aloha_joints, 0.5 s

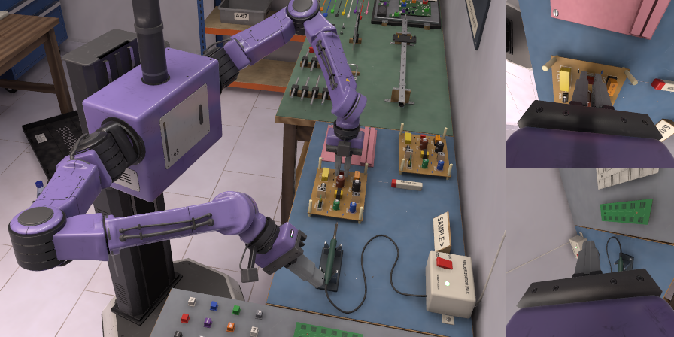R joints 115 70 68 118 52 54 119, 593 -247 953, 74 21 -64, -62 -17 -77, 0. L joints 131 51 41 114 -50 -79 -3, 461 246 835, 1 0 -100, 96 27 1, 13. Torso joints 638. Base. Camera 835 -920 1748, -39 70 -60, 87 49 -1
[2.284, 0.895, 0.708, 1.990, -0.879, -1.384, -0.058, 0.14, 2.013, 1.226, 1.184, 2.059, 0.904, 0.951, 2.084, 0.00, 0.638, 0.000, 0.000, 0.000]

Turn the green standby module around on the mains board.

[2.286, 0.908, 0.727, 1.996, -0.872, -1.411, -0.044, 0.30, 2.011, 1.225, 1.184, 2.060, 0.902, 0.950, 2.088, 0.00, 0.638, 0.000, 0.000, 0.000]
